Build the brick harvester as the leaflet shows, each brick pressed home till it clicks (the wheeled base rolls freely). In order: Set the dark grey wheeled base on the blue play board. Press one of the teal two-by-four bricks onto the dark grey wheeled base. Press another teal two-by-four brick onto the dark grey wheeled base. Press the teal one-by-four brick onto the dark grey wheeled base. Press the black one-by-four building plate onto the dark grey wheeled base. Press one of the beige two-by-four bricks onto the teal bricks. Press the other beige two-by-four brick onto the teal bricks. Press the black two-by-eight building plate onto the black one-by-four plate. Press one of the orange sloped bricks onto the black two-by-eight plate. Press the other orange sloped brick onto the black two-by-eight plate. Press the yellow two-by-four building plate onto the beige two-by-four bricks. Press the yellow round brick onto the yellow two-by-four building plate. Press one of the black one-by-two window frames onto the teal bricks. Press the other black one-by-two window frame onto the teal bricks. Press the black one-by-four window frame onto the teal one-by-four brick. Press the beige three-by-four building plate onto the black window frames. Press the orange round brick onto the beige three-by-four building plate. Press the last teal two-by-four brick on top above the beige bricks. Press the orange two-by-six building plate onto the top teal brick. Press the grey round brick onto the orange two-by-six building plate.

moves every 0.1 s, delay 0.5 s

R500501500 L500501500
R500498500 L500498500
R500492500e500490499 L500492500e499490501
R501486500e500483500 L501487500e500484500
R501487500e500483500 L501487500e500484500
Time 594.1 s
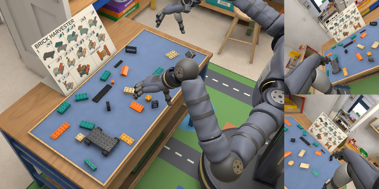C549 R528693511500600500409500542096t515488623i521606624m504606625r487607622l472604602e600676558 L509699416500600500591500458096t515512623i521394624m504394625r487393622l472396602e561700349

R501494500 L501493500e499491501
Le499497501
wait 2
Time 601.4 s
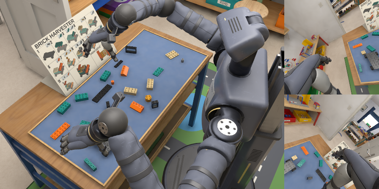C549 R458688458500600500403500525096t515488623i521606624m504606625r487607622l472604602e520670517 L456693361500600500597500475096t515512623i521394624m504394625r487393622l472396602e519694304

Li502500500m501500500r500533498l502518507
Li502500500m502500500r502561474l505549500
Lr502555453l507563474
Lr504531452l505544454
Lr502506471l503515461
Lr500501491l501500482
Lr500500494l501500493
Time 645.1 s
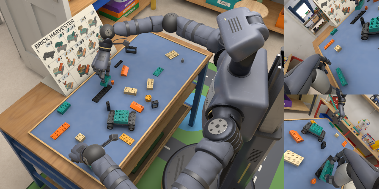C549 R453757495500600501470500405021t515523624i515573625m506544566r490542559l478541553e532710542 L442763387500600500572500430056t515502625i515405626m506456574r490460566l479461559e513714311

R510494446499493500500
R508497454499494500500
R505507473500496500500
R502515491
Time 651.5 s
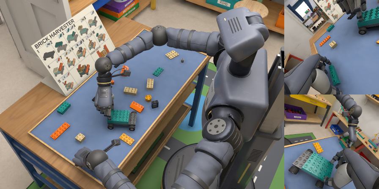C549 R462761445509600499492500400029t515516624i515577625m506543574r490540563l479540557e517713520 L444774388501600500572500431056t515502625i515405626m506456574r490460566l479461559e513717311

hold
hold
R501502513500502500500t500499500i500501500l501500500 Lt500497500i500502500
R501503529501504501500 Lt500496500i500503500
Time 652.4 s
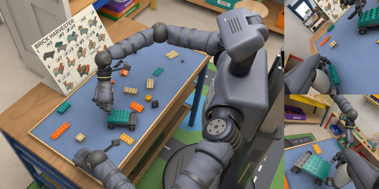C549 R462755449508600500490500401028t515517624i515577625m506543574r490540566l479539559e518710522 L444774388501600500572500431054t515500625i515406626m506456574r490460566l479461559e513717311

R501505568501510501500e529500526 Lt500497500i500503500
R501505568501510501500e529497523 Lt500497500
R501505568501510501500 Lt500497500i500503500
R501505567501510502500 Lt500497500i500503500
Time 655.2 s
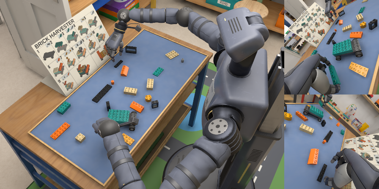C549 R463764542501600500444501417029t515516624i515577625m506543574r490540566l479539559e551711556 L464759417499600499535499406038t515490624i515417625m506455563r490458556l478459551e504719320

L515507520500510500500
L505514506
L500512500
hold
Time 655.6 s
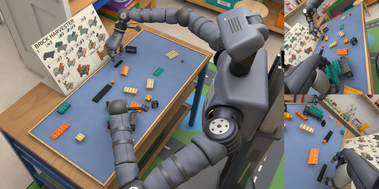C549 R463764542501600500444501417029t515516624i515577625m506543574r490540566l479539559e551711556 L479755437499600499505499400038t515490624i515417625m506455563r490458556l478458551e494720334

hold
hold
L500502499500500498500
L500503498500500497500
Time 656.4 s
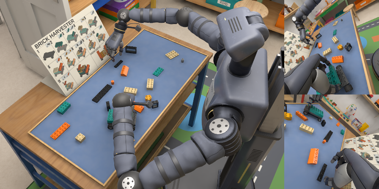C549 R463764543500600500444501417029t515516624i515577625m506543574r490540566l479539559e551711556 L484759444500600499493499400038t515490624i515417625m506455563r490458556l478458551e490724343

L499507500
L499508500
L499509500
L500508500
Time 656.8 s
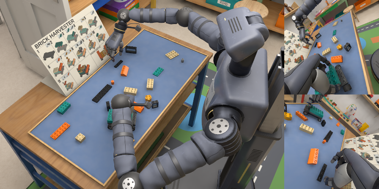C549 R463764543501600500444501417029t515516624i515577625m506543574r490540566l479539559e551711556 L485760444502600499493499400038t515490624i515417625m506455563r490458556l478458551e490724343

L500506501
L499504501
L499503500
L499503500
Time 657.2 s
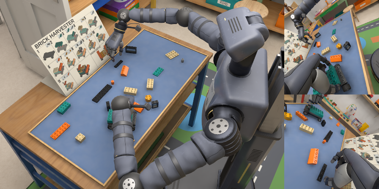C549 R463764543501600500444501417029t515516624i515577625m506543574r490540566l479539559e551711556 L484762444502600499492499400038t515490624i515417625m506455563r490458556l478458551e491725343

L499502499
L500502498
hold
L500502499
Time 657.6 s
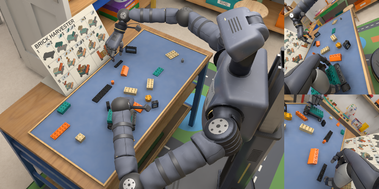C549 R463764543500600500444501417029t515516624i515577625m506543574r490540566l479539559e551711556 L484765444502600499493499400038t515490624i515417625m506455563r490458556l478458551e491726343

hold
L500503500
L501506500
L501508500
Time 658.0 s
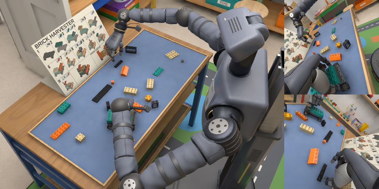C549 R463764543500600500444501417029t515516624i515577625m506543574r490540566l479539559e551711556 L484765444502600499492499400038t515489624i515417625m506455563r490458556l478458551e491727343

L500510500
L500513500
L500513500
L501515499499500499500
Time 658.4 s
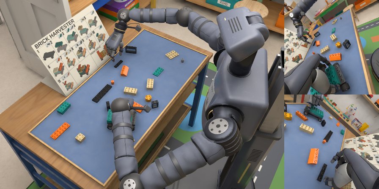C549 R463764543500600500444501417029t515516624i515577625m506543574r490540566l479539559e551711556 L484765444502600499493499400038t515490624i515417625m506455563r490458556l478458551e491727343

L500515499
hold
L500506499
L501503499
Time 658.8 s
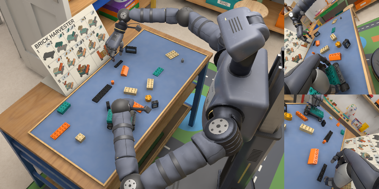C549 R463764543500600500444501417029t515516624i515577625m506543574r490540566l479539559e551711555 L484766444502600500493500400038t515490624i515418625m506455563r490458556l478458551e492727343

L500501499
L499499500
hold
hold
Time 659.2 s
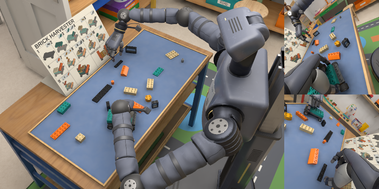C549 R463764543500600500444501417029t515516624i515577625m506543574r490540566l479539559e551711555 L484768444502600499493499400038t515490624i515418625m506455563r490458556l478458551e492728343

hold
hold
hold
hold
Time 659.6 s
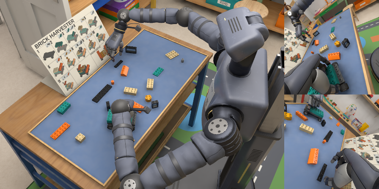C549 R463764543501600500444501417029t515516624i515577625m506543574r490540566l479539559e551711556 L484768444503600499493499400038t515490624i515418625m506455563r490458556l478458551e492728343

hold
R502511500500501501500 L500500500t501486499i501513499
R504521501 Lt501500500i500501500
R504524501 L500499500t500501500i500499500
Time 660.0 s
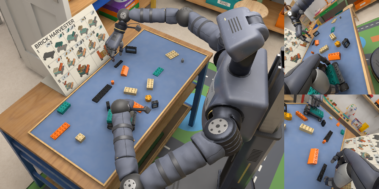C549 R463764543500600500444501417029t515516624i515577625m506543574r490540566l479539559e551711556 L484768444503600499493499400038t515490624i515418625m506455563r490458556l478458551e492728343

R501520500 Lt500502500i500498500
R500512499 L500499499t500503500i500497500
Lt500507500i500492500m500501503r500501502l500501501
R501504500 L500499500i500492500m500500506r500503503l501503503
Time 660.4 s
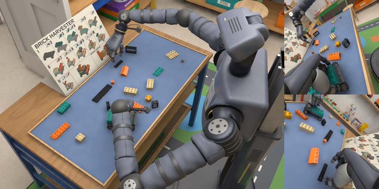C549 R463766543500600500444500417029t515516624i515577625m506543574r490540566l479539559e552712556 L484768444503600499493499400039t515490624i515418625m506455563r490458556l478458551e492728343

Ri500500501 L500497501i501495500m500500506r500501506l501502505
L500491500t500501500m500500506r500501504l500501503
L500486500m500501505r500500503l500500502e496489499
Ri500501500 L500485500m500501504r500500502l500500502
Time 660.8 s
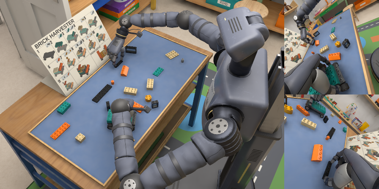C549 R464773543499600500443500418029t515516624i515577625m506543574r490540566l479539559e552715555 L484767444503600499493499400044t515494624i515414625m506455563r490458556l478458551e492728343

Rt500501500 L500487501r500500502
L500493500r500500502
L500498500r500500502l500500502
Rt499502500 L499501500r500500502
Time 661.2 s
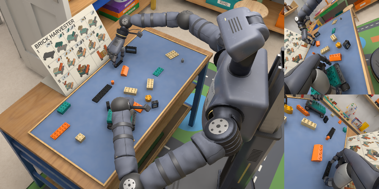C549 R464773543499600500443500418029t515516624i515577626m506543574r490540566l479539559e552715555 L484763444503600499493499400052t515499624i515407625m506456571r490460562l478461555e491727343

Lr500500502
Ll501500501
hold
Rt500505500i500495500 L496499501t500492500i500510500
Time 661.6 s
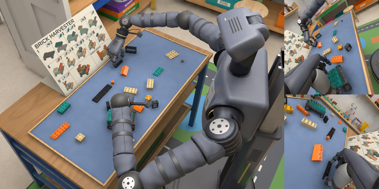C549 R464773543499600500443500418029t515516624i515577625m506543574r490540566l479539559e552715555 L484759444503600499493499400052t515499624i515407625m506457574r490460564l478461557e490723343

L490494501t500489500i500513500
L480492501500500501500t500489500i500513500
Rt500505500i500495500 L468494502t500490500i500512500
Ri500495500 L461497503501500501500t500490500i500512500
Rt500505500i500495500 L460499504501500502500t500491500i500511500
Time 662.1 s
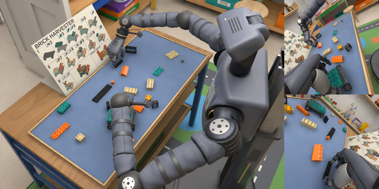C549 R464773543499600500443500418029t515516624i515577625m506543574r490540566l479539559e552715555 L484758444503600499493499400051t515499624i515408625m506457574r490460566l479461559e490723343

Rt500505500i500499500 L469503502t500491500i500511500
Rt500505500 L485510501t500490500i499504500
Rt500505500 L496512501t500491500i500504500
Rt500506500 Lt500496499i500506499r500500499
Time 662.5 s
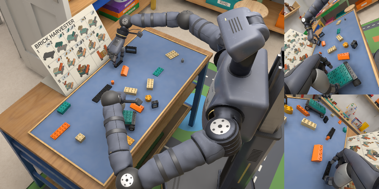C549 R464773543499600500443500418025t515519625i515574625m506543574r490540566l479539559e552715555 L473755444502600499493499400030t515486625i515425625m506457574r490460566l479461559e488721345

L500503500t500498500i500502500r500499500
Rt500507500 Lt500495499i500505499
Rt501509498i501491499m500500499 L499502500t501488497i502510497m500500497r500500497l500500498
R500505500t502516496i502484497m500500497r500500497l500500498 Lt500499500i500499500m500500501r499500500l500500501
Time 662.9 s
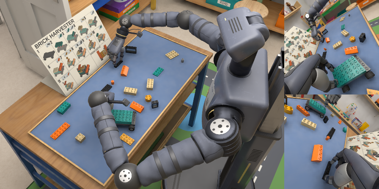C549 R464773543499600500443500417023t514521625i515574626m506543574r490540566l479539559e552715555 L463757445500600500493500400013t515474625i515435625m506457574r490460566l479461559e487722349

Rt502523493i503477494 Li499495501r500500501l500500501
R500504500m500500497r500500497l501500497
Rm500500497r500500497l501501497
Rm500500497
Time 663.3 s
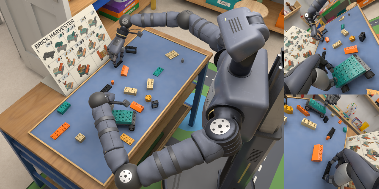C549 R464773543499600501443500418022t514522625i515575626m506543574r490540566l479539559e552715555 L463758445500600500493500400005t515469624i516440625m506457574r490459566l479461559e487722349

Rm500500497r500500497l500500498
Rm500500497r500500497l500500498
R500498500
R500488500m500500497r500501497l500501498
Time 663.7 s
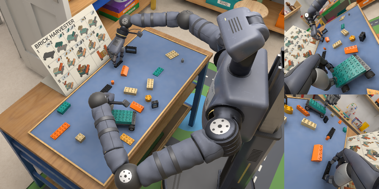C549 R464773543499600500443500418022t515522625i515574626m506543571r490540563l479539557e552715555 L462758445500600500493500400006t515469624i515438625m506457575r490459566l479461560e487723349

R503478491499498500500t502520495i502481496m500500497l500501498
R509474473500495500500t501514497i501487497e510485507
R514479457500493500500t501511498i501489498m500501498r500501499l500501499e510487507
R518487447500492500500l500501499e507493505
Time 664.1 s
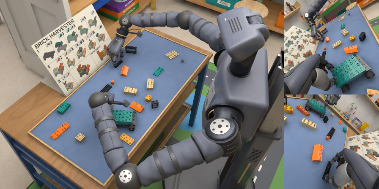C549 R464773543499600500443500418022t515522625i515574626m506543567r490540559l479540554e552715555 L462758445500600500493500400006t515469624i515438625m506457575r490459566l479461560e487722349

R519492442500491500500m500501499r499502499e505496503
R519493441499490500500e498496500
R518493441499490499500t501514497i502487498
R519494440500490499500t501516496i502485497
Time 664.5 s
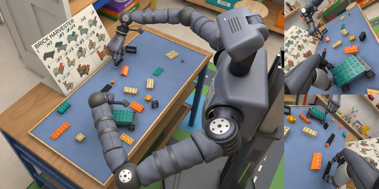C549 R467763535499600500448500415022t514522625i514574626m506543564r490541557l478541552e554712557 L462758445500600499493499400007t515469624i515438625m506457575r490459566l479461560e487723349

R519494440500491500500t501511498i501489498
R519493441499491500500i501489498
R519493442499490500500e478496488
R518493441500490500500e474494485
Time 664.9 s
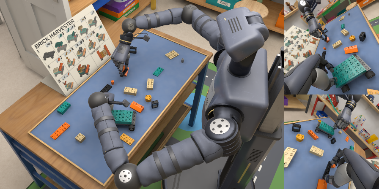C549 R475759510499600500460500408022t515522625i514574626m506545562r490542556l478542551e557709559 L462758445500600499493499400007t515469624i515438625m506457575r490459566l479461560e487723349

R516494440500491500500e471497481
R513495440499492500500e467498475
R506497443499494500500e466497472
R496500447e465496467
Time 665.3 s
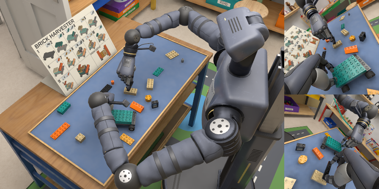C549 R483756486500600500472500404022t515522625i514575626m506545562r490543556l478542551e551709556 L462758445500600499493500400007t515469624i515438625m506457575r490459566l479461560e487722349

R492507460e474502472
R496515481500500500500t501512497i502488498e488506485
R500515496t501511498i502489498
R500508501
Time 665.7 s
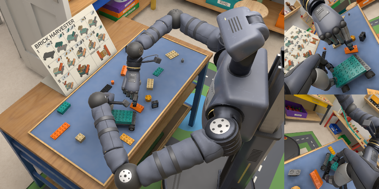C549 R490753456500600500487500401022t515522625i514575626m506545562r490543556l478542551e538708547 L462758445500600499493499400007t515469624i515438625m506457575r490459566l479461560e487722349

hold
hold
hold
L500504500
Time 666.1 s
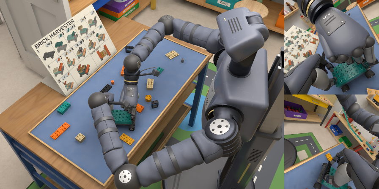C549 R488756442500600500489500401022t515522625i515575626m506545562r490543556l478542551e527709536 L462758445500600500493500400007t515469624i515438625m506457575r490459566l479461560e487722349

L500508500
L500511500501500500500
L500511500
hold
